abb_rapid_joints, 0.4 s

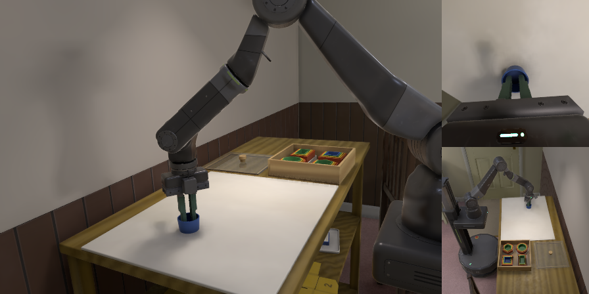R joints -23 54 76 0 50 56, 607 156 864, 0 0 -100, -55 -83 0, 15. Torso joints 481. Base. Camera 70 786 1243, 54 -81 -24, -84 -54 -6
MoveAbsJ [-22.5,54.1,75.6,0.0,50.2,56.2], vmax, fine, tool0;
g_MoveTo 14.6;
Set_torso [481.1];
Set_base [0.0,0.0,0.0];

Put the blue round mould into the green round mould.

MoveAbsJ [-22.6,55.1,75.7,0.0,49.2,56.2], vmax, fine, tool0;
g_MoveTo 25.6;
Set_base [0.0,-0.2,0.0];
